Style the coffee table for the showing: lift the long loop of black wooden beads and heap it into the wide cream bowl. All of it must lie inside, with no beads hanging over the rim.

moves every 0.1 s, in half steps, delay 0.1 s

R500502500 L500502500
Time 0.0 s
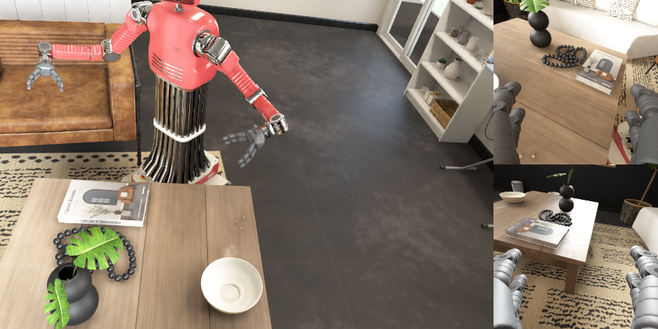C541 R287792692527532409407486467126t518426647i518574647m482574647r482426647e350772767 L526779591421547461451490586126t518574647i518426647m482426647r482574647e551768692

R497500497501504499500 L492504491501496499500t500496500i500504500m500504500r500496500
R495496491503510497500 L477508478503492497500t500493500i500508500m500508500r500492500
R494494484507516496500 L461512463507488496500t500490500i500510500m500510500r500490500
R493492480509520495500 L450514453509484495500t500490500i500510500m500510500r500490500
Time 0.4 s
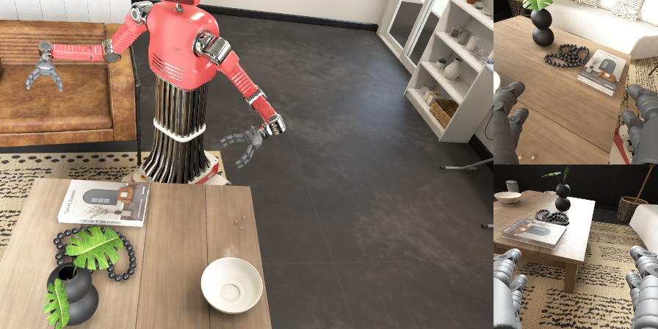C541 R286791691523533409405488471126t518426647i518574647m482574647r482426647e351773767 L523780588423549459447489584120t518568647i518432647m482432647r482568647e550769691

R489488475510524493500 L439516442509480492500t500491500i500510500m500510500r500490500
R485486471512528492500 L431520433510476491500t500493500i500510500m500510500r500490500
R488486468515530492500 L429522427513474491500t500495500i500511500m500511500r500489500
R486484467515532492500 L425522422513474491500t500495500i500511500m500511500r500489500e484524426
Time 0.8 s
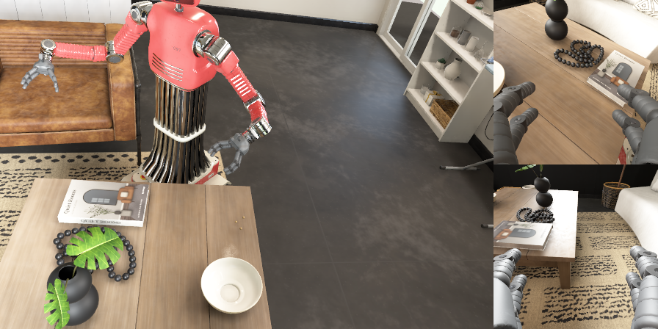C541 R283788685508540409401495489126t518426647i518574647m482574647r482426647e354774768 L509783574433557452434486574096t518557647i518445647m482445647r482555647e549772684

R486482467515532492500 L422522422513474491500t500494500i500511500m500511500r500489500e473526416
R486484467512532492500 L419518428513474491500t500492500i500511500m500511500r500489500e466524412
R485484465512534492500 L414514432515474489500t500492500i500512500m500512500r500488500e457522407
R485484465513532491500 L410512436515472489500t500492500i500505500m500505500r500495500e444522402
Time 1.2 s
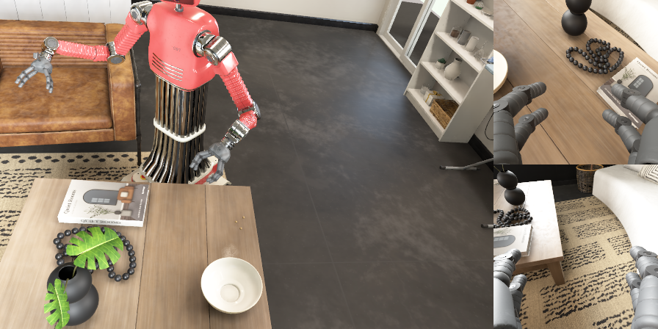C541 R280785678489550414401501513126t518426647i518574647m482574647r482426647e356775768 L492788558447566447421483559075t518549647i518458647m482458647r482542647e544777667

R485482465515532492500 L408512437513472488500t500492500i500505500m500505500r500495500e433520402
R485484468515532492500 L411512437513472488500t500491500i500503500m500503500r500497500
R486484467513532491500 L413512433513472491500t500500499i500502500m500502500r500498500
R485484465513532491500 L413514430513472491500t500492498i500515497m500515497r500485497
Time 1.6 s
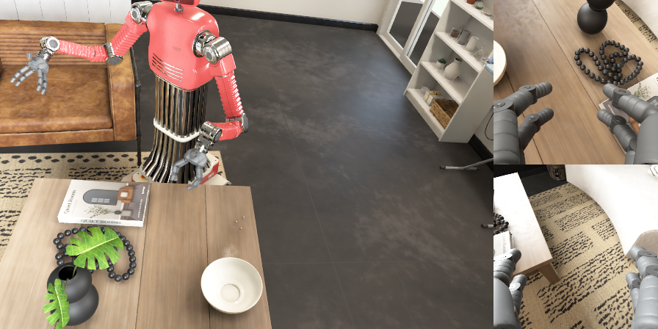C541 R276781671473560424407504536126t518426647i518574647m482574647r482426647e353775764 L473790544464575445409485539058t518539647i518464647m482464647r482536647e529781646

R485484465513532491500 L415516429515474489500t500498500i500501500m500501500r500499500
R485484465515532492500 L417518429513474491500t500496500
R485482465515534492500 L417518429513474491500t500499501i500494501m500494501r500506501
R485484468515532492500 L419518431513474491500
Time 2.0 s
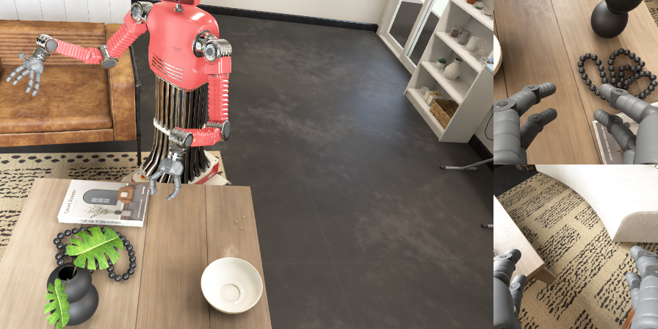C541 R272777663461569439419505558126t518426647i518574647m482574647r482426647e348774753 L455794528481583448402489519052t518536646i518467647m482467647r482533647e507779626

R485484468513530491500 L420516432513474491500e396446427
R486486470512528492500 L424516437510476491500e403436431
R489486473510526493500 L431514441509480492500
R490486477510524496500 L439514450509482495500
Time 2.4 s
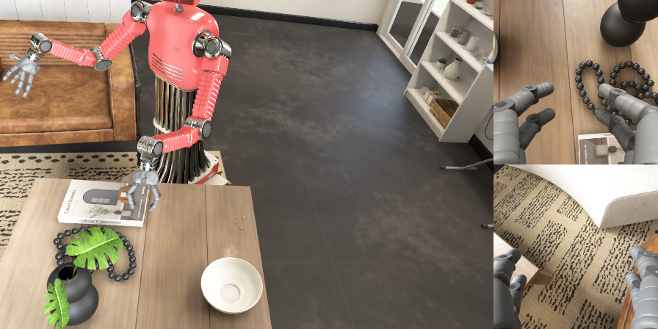C541 R269774656454577456434503575126t518426647i518574647m482574647r482426647e343771738 L439797513496589454400496499053t518534647i518466647m482466647r482534647e484768610

R493488480509520495500 L448512458509484495500
R494494484507514496500 L461512468507488496500
R496496490504510499500 L473508482504492499500
R499498496501504499500 L489504494
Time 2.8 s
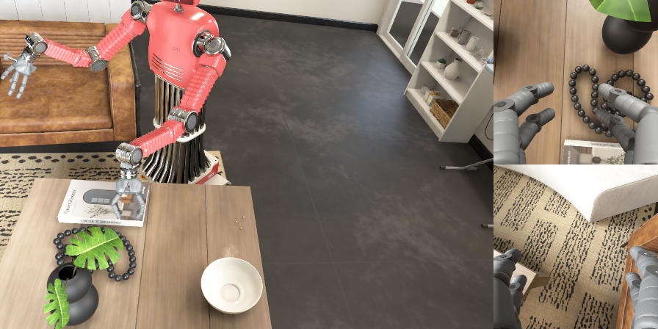C541 R266772653451581467445500583126t518426647i518574647m482574647r482426647e341767728 L429799505505591460401500488053t518534647i518466647m482466647r482534647e468752601

hold
hold
hold
hold
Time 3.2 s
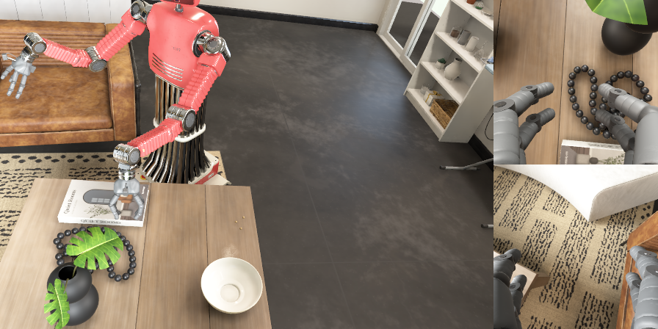C541 R266772652451581468446500584126t518426647i518574647m482574647r482426647e340766727 L428799504505591460401500487053t518534647i518466647m482466647r482534647e466749599

hold
R501502504 L501504501
hold
hold
hold
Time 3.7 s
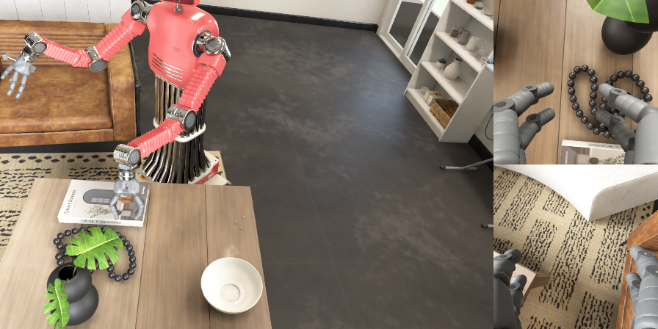C541 R266772653451581468446500584126t518426647i518574647m482574647r482426647e340766727 L428800504505591460401500488053t518534647i518466647m482466647r482534647e466749600

R501504501 L500504500
R501512501e505512488 L501512501e496512501
R501526501e510530478 L501524501e493530504
R501538499e511544474 L501540501e491546502
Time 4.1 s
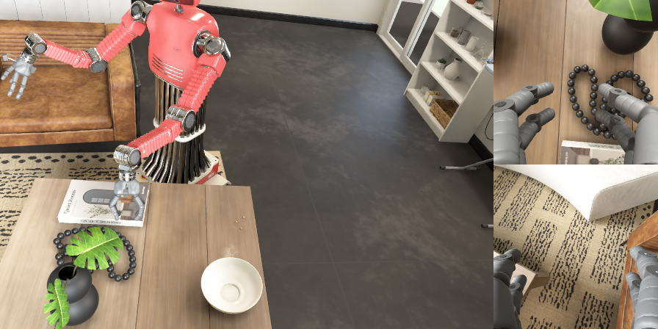C541 R266774653451581468445500584126t518426647i518574647m482574647r482426647e341767726 L428801504505591460401500488053t518534647i518466647m482466647r482534647e466750600

R501546499e513550475 L500548500e491550502
R501554501e514552477 L500554500e491550502
R501552501e510550481 L500550500e491550502
R501546501e504546483 L501544501501500499500e493552501
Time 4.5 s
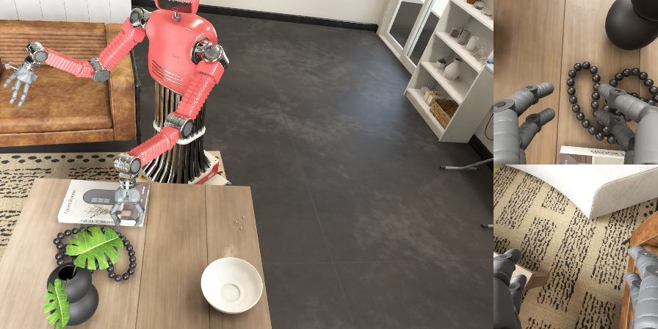C541 R267785653451581468446500584126t518426647i518574647m482574647r482426647e345778722 L428812504505592460401500488053t518534647i518466647m482466647r482534647e464761601

R500540503501500501500e501544483 L501540501e493552501
R501544501e502546482 L501542501e493554501
R500542500e502544482 L500544500e493554501
R501538501e500544482 L500542500e493554501
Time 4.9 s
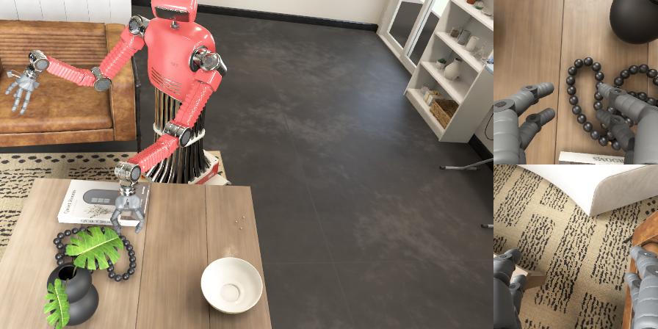C541 R267794652451581468445500584126t518426647i518574647m482574647r482426647e346790719 L429822505505592461401500488053t518534647i518466647m482466647r482534647e462773601

R501542501e501546483 L500542500e493556501
R501546501e502548482 L500544500e493556501
R501544501e501546480 L500542500e491556502
R500540500e500544482 L500540500e491554502
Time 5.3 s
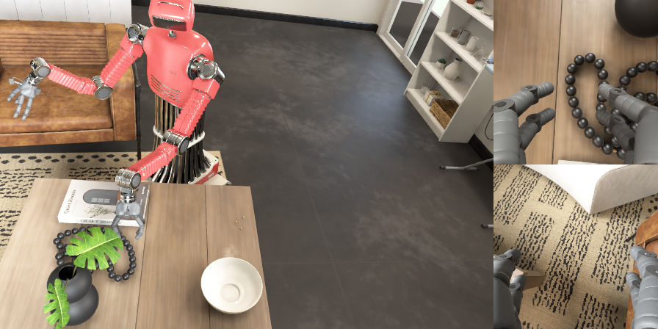C541 R267803653451581468445500584126t518426647i518574647m482574647r482426647e348801716 L428831505505592461401500488053t518534647i518466647m482466647r482534647e461785601

R500540500e501544480 L501540501e490554501
R501540501e501546477 L500542500e489554502
R501540501e503546476 L500540500e486554502
R501536501e501544472 L500534500497500500500e484554503
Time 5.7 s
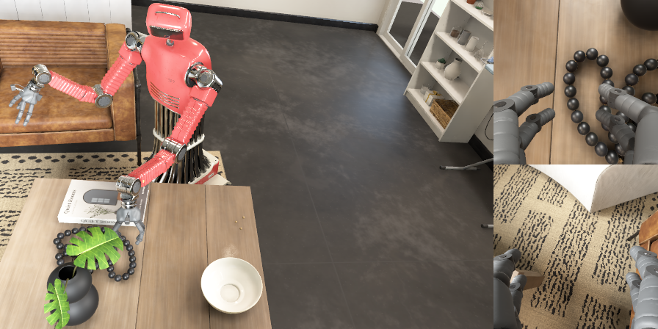C541 R267812653451581468445500584126t518426647i518574647m482574647r482426647e349811712 L428840504505592461401500488053t518534647i518466647m482466647r482534647e459797602

R500524500e499538469 L500524500e483548502
Re503522470 Le483528502
L500500500
R501498501
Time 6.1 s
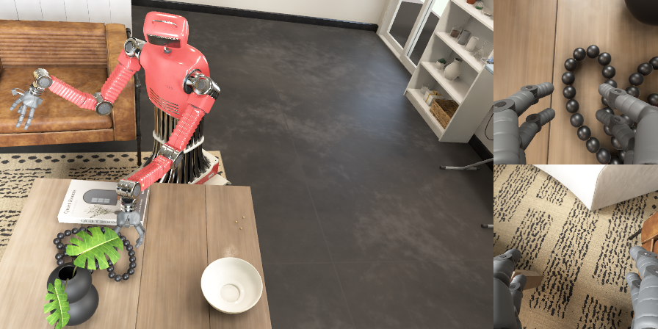C541 R266816652451581468445500584126t518426647i518574647m482574647r482426647e350820707 L428843504505591460401500488053t518534647i518466647m482466647r482534647e456807603

hold
L500506500
hold
L503508500t500497500i500503500m500503500r500497500
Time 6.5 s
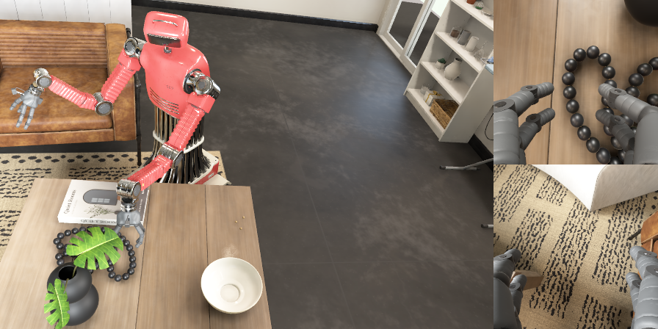C541 R266816653451581468445500584126t518426647i518574647m482574647r482426647e350820706 L428843504505591460401500488053t518534647i518466647m482466647r482534647e455807603

L506522497t500495499i500507499m500507499r500493499
L510538493t500499500i500501500m500501500r500499500
L512548492t500497500i500504500m500504500r500496500
L515558492500502503500t500500501i500499500m500499500r500501500
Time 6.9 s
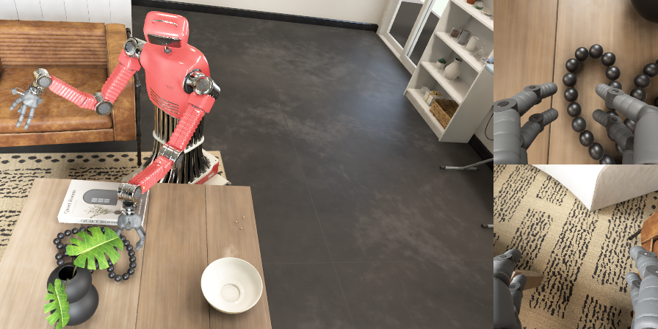C541 R267816653451581468445500584126t518426647i518574647m482574647r482426647e350820706 L430849503505591460401500488046t518531646i518469646m482469646r482531646e456807603

L512562492
L510560493t500501500
L506554495
L503544497
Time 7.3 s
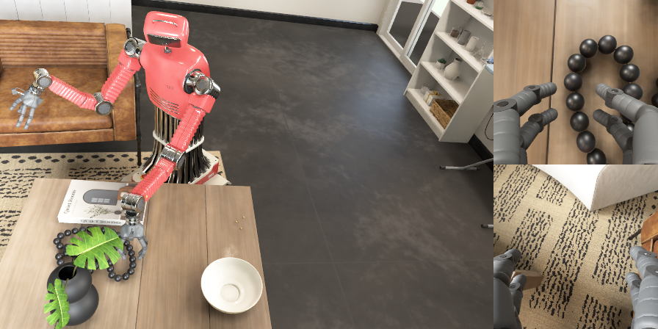C541 R267816653451581468445500584126t518426647i518574647m482574647r482426647e350820706 L432861502504592460401499488046t518531647i518469646m482469646r482531646e459808602

L500532497
L501522499
hold
hold
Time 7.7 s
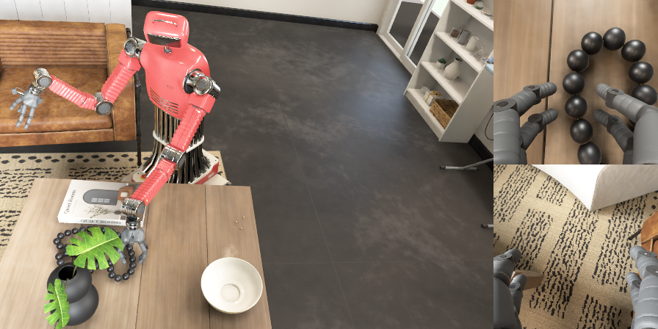C541 R267816653451581468445500584126t518426647i518574647m482574647r482426647e350820706 L432866501504591459401499488046t518531647i518469646m482469646r482531646e459807601

Lt500498500i500501500m500500501r500499501
Lt500495500i500504500m500504501r500496500
Lt500495500
Lt500495500i500504500r500495500
Lt500495500i500504501m500504501r500496501
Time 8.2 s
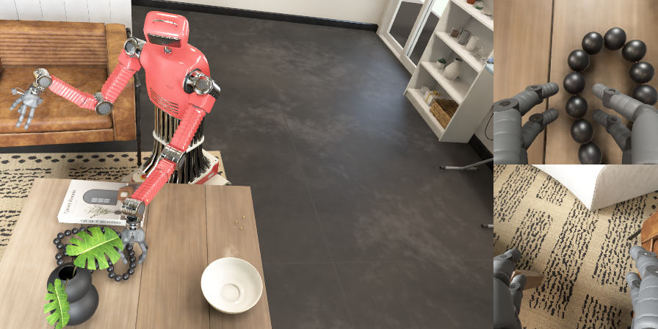C541 R267816653451581468445500584126t518426647i518574647m482574647r482426647e350820706 L432866501504591460401499488038t518527647i518472646m482470646r482529646e459807601

Lt500495500i500504501r500496501
L499512501t500495500i500505500m500505500r500495500
Lt500495500i500506500m500505500r500494500
Lt500495500i500506500r500494500
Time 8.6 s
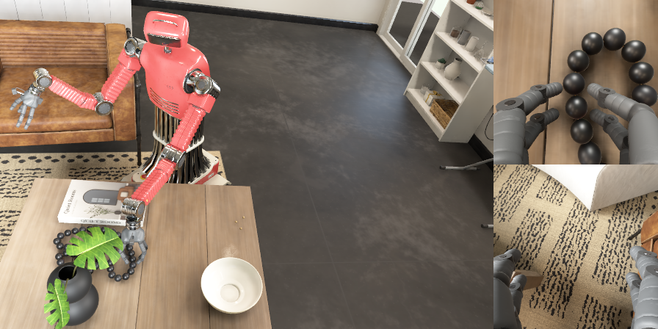C541 R267816653451581468445500584126t518426647i518574647m482574647r482426647e350820706 L432866501504591460401499488027t518520647i518477647m482471647r482526647e459807601

L500512503t500495500i500506500m500505500r500494500
Lt500495500i500506500m500505500r500494500
Lt500499500i500501500m500505500r500494500
Li500501499m500505500r500494500
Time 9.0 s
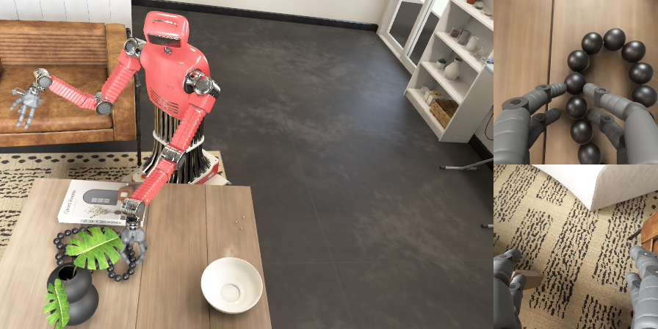C541 R267816653451581468445500584126t518426647i518574647m482574647r482426647e350820706 L432866501504591459401499488019t518516647i518481648m482473647r482521647e459807601

Lm500505500r500494500
Lm500505500r500494499
Lm500505500r500494500
Lm500505500r500494500
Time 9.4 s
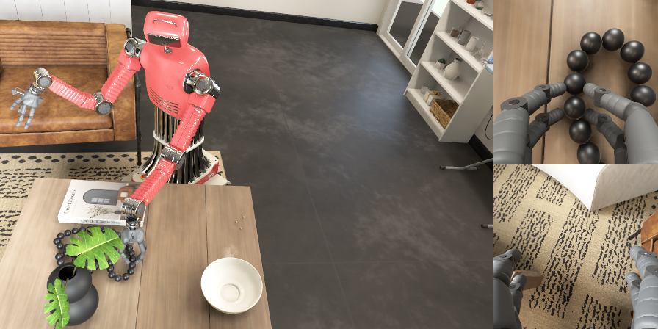C541 R267816653451581468445500584126t518426647i518574647m482574647r482426647e350820706 L432866501504591459401499488020t518516647i518481647m482478647r482517647e459807601

Lm500505500r500500499
Lm500501500r500498500
Lt500488495i500516494m500516494r500483493
Lt500477489i500532485m500531486r500467483
